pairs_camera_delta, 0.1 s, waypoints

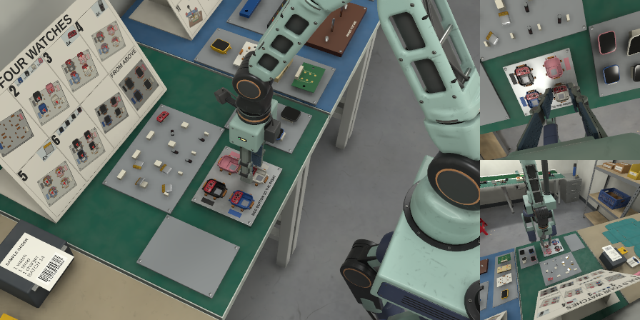R 25 13 1299, -1 57 82, 45 -73 52, 37. Base. Camera 1114, 0 -57 -82

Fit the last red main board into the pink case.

position x=-1 y=-2 z=-3 rotation rx=-0.1 ry=+0.4 rz=+0.4 | base forward=+0 left=+0 turn_left=+0.0
